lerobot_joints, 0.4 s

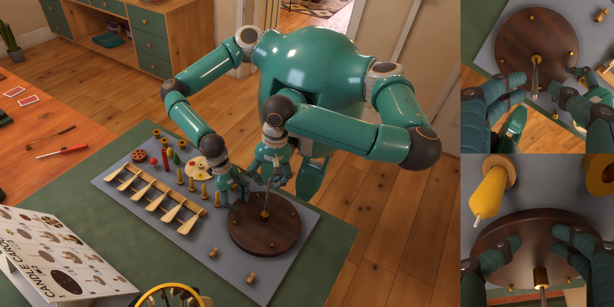R joints 75 40 -64 97 84 -73 -112, 439 -2 49, -8 36 -93, -100 0 9, 35, tips 0 -27 145, 12 25 147, -12 25 147. L joints 98 51 -64 104 -83 98 21, 441 94 220, 0 0 -100, 58 -81 0, 25, tips 0 22 145, 12 -21 146, -12 -21 146. Torso joints 466. Base. Camera 946 321 850, -59 -41 -69, -58 81 0
{"right_j1.pos": 74.9, "right_j2.pos": 40.2, "right_j3.pos": -64.1, "right_j4.pos": 97.1, "right_j5.pos": 84.4, "right_j6.pos": -72.5, "right_j7.pos": -111.6, "right_grip.pos": 28, "right_thumb_x.pos": 0.0, "right_thumb_y.pos": -26.9, "right_thumb_z.pos": 145.4, "right_index_x.pos": 11.5, "right_index_y.pos": 25.2, "right_index_z.pos": 146.8, "right_middle_x.pos": -11.5, "right_middle_y.pos": 25.0, "right_middle_z.pos": 146.8, "left_j1.pos": 98.0, "left_j2.pos": 50.8, "left_j3.pos": -64.3, "left_j4.pos": 104.1, "left_j5.pos": -82.9, "left_j6.pos": 97.6, "left_j7.pos": 20.7, "left_grip.pos": 20, "left_thumb_x.pos": 0.0, "left_thumb_y.pos": 21.7, "left_thumb_z.pos": 145.0, "left_index_x.pos": 11.5, "left_index_y.pos": -20.5, "left_index_z.pos": 146.1, "left_middle_x.pos": -11.5, "left_middle_y.pos": -20.6, "left_middle_z.pos": 146.5, "t1.pos": 466.1, "forward.pos": 0.0, "left.pos": 0.0, "turn_left.pos": 0.0}

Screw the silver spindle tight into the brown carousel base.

{"right_j1.pos": 74.8, "right_j2.pos": 40.1, "right_j3.pos": -64.2, "right_j4.pos": 96.7, "right_j5.pos": 84.6, "right_j6.pos": -72.7, "right_j7.pos": -111.7, "right_grip.pos": 29, "right_thumb_x.pos": 0.0, "right_thumb_y.pos": -29.1, "right_thumb_z.pos": 145.7, "right_index_x.pos": 11.5, "right_index_y.pos": 25.3, "right_index_z.pos": 146.9, "right_middle_x.pos": -11.5, "right_middle_y.pos": 25.3, "right_middle_z.pos": 146.9, "left_j1.pos": 98.2, "left_j2.pos": 51.3, "left_j3.pos": -64.5, "left_j4.pos": 104.1, "left_j5.pos": -82.7, "left_j6.pos": 97.5, "left_j7.pos": 29.8, "left_grip.pos": 18, "left_thumb_x.pos": 0.0, "left_thumb_y.pos": 18.7, "left_thumb_z.pos": 144.5, "left_index_x.pos": 11.5, "left_index_y.pos": -19.1, "left_index_z.pos": 145.6, "left_middle_x.pos": -11.5, "left_middle_y.pos": -18.1, "left_middle_z.pos": 146.0, "t1.pos": 465.8, "forward.pos": 0.0, "left.pos": -0.2, "turn_left.pos": 0.0}
